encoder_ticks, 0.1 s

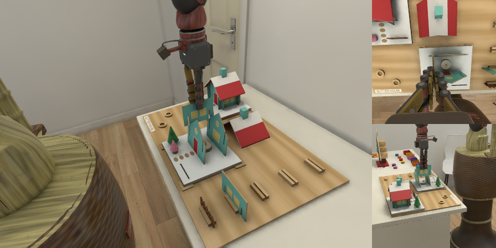R joints -30 5 33 106 1 35 17, 434 237 162, 0 1 -100, 22 -97 -1, 2. Torso joints 251. Camera 338 -312 475, 8 82 -57, 98 -17 -11
1705,2105,2426,3260,2057,2447,2236,2,251

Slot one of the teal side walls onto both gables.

1705,2109,2429,3259,2056,2441,2236,0,251
